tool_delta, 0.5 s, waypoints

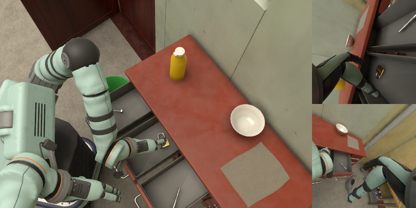R -146 684 64, 0 100 0, 98 0 -20, 81, tips 13 -10 103, 18 89 104, 3 90 105. L -28 937 242, 8 93 36, -98 13 -13, 81, tips 13 10 103, 18 -89 104, 3 -90 105. Camera 1050, -1 92 39, 100 1 0

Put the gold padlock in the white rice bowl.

R499503503501500500500 L513491553499504497483t500487501i500513501m500513500
